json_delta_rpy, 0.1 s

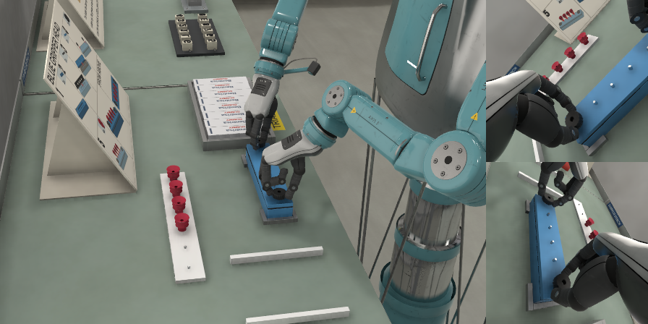R 365 -133 59, 0 0 -100, 62 79 0, 11, tips 15 29 124, 15 65 125, 6 45 62. L 364 58 60, 0 0 -100, -99 10 0, 9, tips 8 -31 124, 22 -65 125, 7 -45 69. Base. Camera 645 1084 805, -17 -82 -54, -98 18 3

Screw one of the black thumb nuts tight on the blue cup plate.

{"right": {"grip": 0.00}, "left": {"grip": 0.00, "thumb": {"thumb_x": -0.9, "thumb_y": -0.9, "thumb_z": 0.1}, "index": {"index_x": 0.6, "index_y": 1.7, "index_z": 0.1}}}
